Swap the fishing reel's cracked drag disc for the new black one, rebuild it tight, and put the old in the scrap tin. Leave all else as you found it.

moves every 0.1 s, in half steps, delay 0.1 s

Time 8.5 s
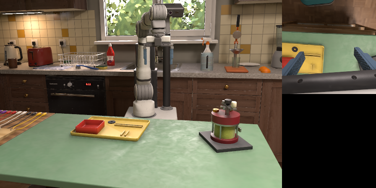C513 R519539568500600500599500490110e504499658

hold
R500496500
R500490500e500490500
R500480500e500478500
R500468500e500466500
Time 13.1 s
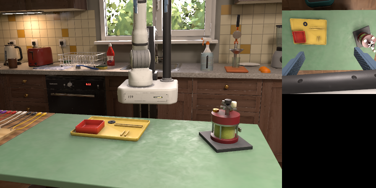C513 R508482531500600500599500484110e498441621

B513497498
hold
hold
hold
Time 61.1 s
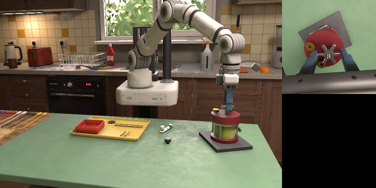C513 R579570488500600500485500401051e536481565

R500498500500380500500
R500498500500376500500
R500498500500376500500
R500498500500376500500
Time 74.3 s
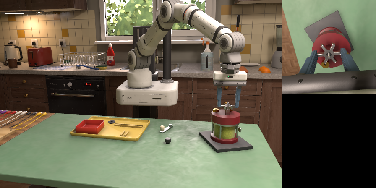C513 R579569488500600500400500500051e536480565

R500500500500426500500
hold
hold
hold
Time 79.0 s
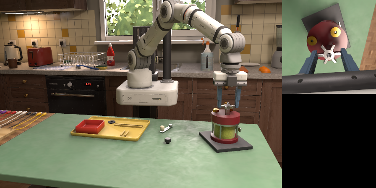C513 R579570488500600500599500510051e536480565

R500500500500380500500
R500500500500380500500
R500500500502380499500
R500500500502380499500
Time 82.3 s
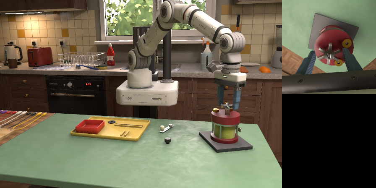C513 R579570488500600500467500594060e536480565

R500500500500620500500
R500500500500620500500
R500500500500620500500
R501498502500620500500
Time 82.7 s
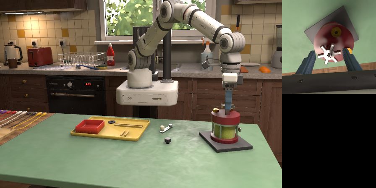C513 R579570488500600500549500587060e536480565

R500500500500618500500
R500500500500618500500
R500500500500620500500
R500498500500620500500
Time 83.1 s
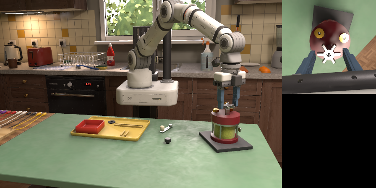C513 R579570488500600500597500523060e536480565

R500498500500620500500
R500500500500620500500
R500500500500594500460
R500500500500550500460
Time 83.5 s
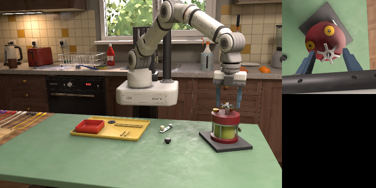C513 R579570488500600500582500443060e536480565

R501500502500516500460
R501500502500502500460
R501500502500498500490
R501500502500498500490
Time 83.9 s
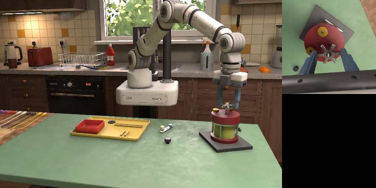C513 R579570488500600500574500433051e536480565

R501500502500476500490
R500500500500434500500
R501500502500400500500
R501498502500388500500
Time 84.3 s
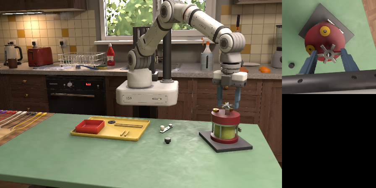C513 R579569488500600500591500458051e536480565

R501500502500388500500
R500500500500386500500
R500500500502386499500
R500500500502386499500
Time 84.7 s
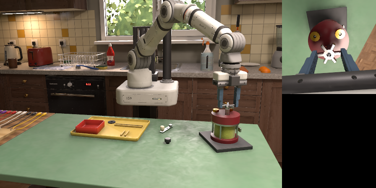C513 R579569488500600500594500535051e536480565

R500500500500386500500
R500500500500386500500
R500500500502388499500
R500500500502388499500
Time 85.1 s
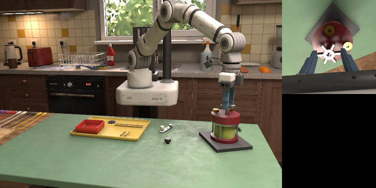C513 R579569488500600500550500587051e536480565

R500500500502386499500
R500500500502386499500
R500500500502386499500
R500500500500388500500
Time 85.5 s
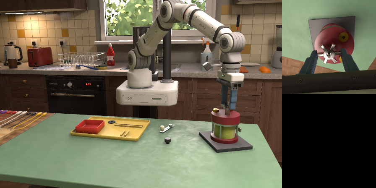C513 R579569488500600500464500593051e536480565

R500498500500410500500
R500494500500452500500
R500492500
hold
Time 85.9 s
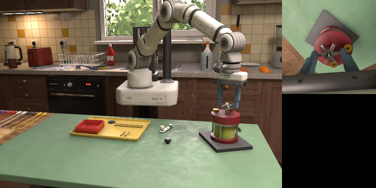C513 R579569488500600500423500564051e536480565

hold
hold
R500486500
R500472500
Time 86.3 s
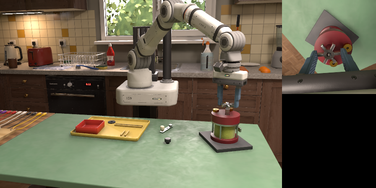C513 R579568488500600500423500564051e536480565

R500458500
R495456503500502500500
R474466507500512500500
R444484517500526500500
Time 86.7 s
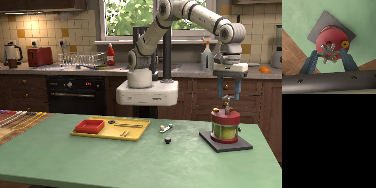C513 R577560489500600500425500566051e534476567

R411510528500542500500
R389532535501554502500
R386558537501560502500
R393578533501560502500
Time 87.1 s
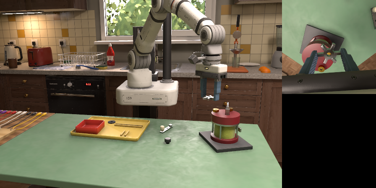C513 R557566495500600500452500588051e524467572

R410598529500560500500
R429612522500560500500
R453624516500560500500
R473624510501556502500
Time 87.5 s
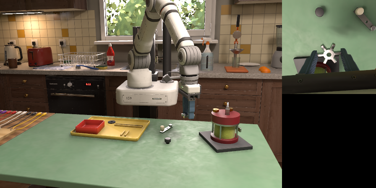C513 R542588500501600500493500600051e519470567

R487602506501536502500
R497572502
R498544501
R500526500
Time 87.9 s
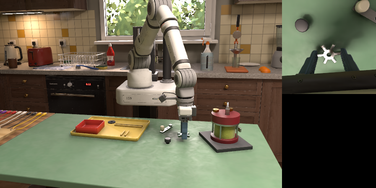C513 R541605500500600501509499600051e521478560

R500512500
hold
R500504500500500500500
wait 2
R500504500500500500510
R500504500500500500509
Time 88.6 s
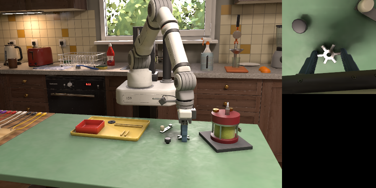C513 R540606500500600500509500600051e521479560

hold
hold
R501504497
hold
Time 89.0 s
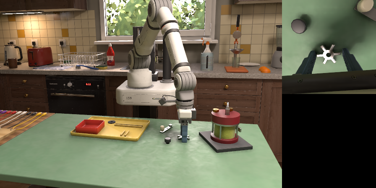C513 R540606501500600500509500600059e521478560

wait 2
R501492497
R501474497500502500500
R503432498500518500500
R509396499500536500500
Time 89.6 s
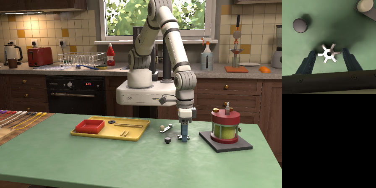C513 R541603500500600500511500599060e521475562

R520376494500548500500
R531376489500550500467
R549380483500550500500
R564390481500552500500
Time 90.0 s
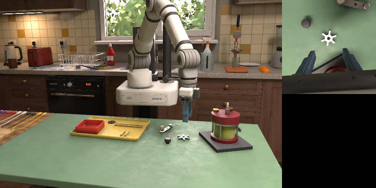C513 R545578499500600499542501591055e520466571

R584406475503552501500
R598426471503550501500
R611454465500550500500
R611480465500548500500
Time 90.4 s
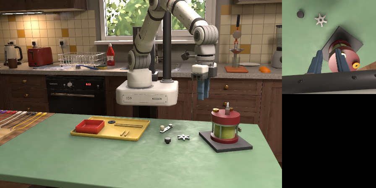C513 R563560494500600500571500570027e528469571

R589506472500540500500
R557524482500528500500
R526520493499514498500
hold
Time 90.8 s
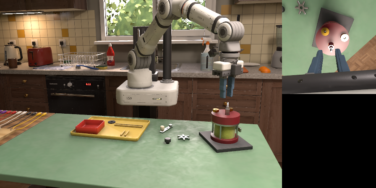C513 R578561489499600501587500550027e535478566

hold
hold
R500500500
R500504500
R500522500
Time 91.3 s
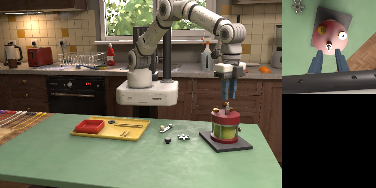C513 R579562488500600500587500550027e535478566

R499544503
R498554501
R500550500
R500536500
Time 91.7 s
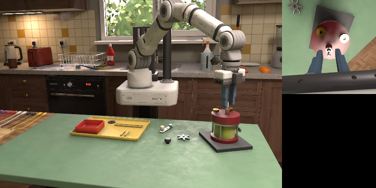C513 R579570488500600500587500550027e536481564

R501522502
hold
R498502501
hold
